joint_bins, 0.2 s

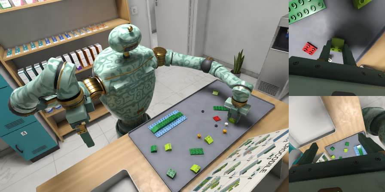R joints 159 60 -109 95 -130 159 -105, 440 -365 1152, -1 -1 -100, -96 29 0, 110. L joints 90 40 -73 71 -141 115 87, 626 308 825, -1 0 -100, 99 11 -1, 30. Torso joints 202. Base. Camera 855 -390 1542, -66 42 -62, 61 78 -13

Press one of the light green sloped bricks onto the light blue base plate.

128 128 128 128 128 128 128 255 130 129 127 129 128 130 127 0 128 128 128 128
